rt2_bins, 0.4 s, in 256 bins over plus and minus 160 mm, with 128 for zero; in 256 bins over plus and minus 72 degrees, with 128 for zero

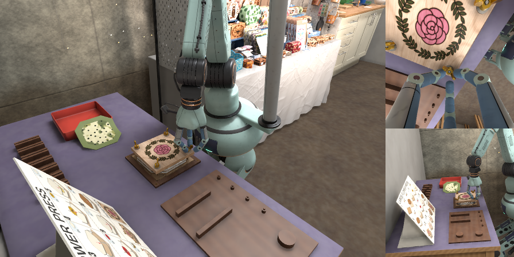R 259 163 68, 0 0 -100, -99 10 0, 20, tips 0 -18 147, 15 9 147, -16 9 146. Base. Camera 690 650 560, -56 -62 -54, -75 66 1

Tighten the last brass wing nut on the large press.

0 130 129 127 128 128 94 220 128 128 128 128 128 128 128 128 128 128 128 128
